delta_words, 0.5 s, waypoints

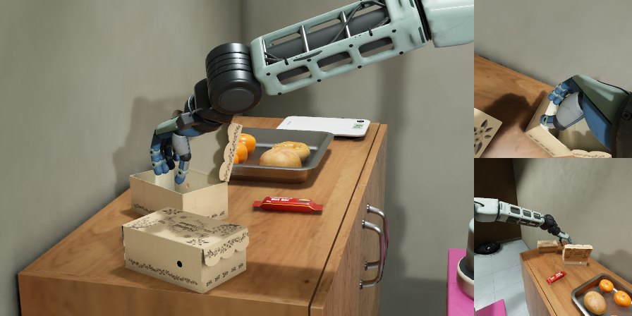R -113 359 1203, -11 99 12, -72 -16 67, 30, tips 13 18 104, 18 61 105, 3 61 105, -10 61 102, -23 63 92. Camera 462, 0 27 96, 100 1 0

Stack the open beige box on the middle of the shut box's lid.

R right 39 down 8 away 21 ccw 4 open 1t500500500i500500500m500500500r500500500l500500500
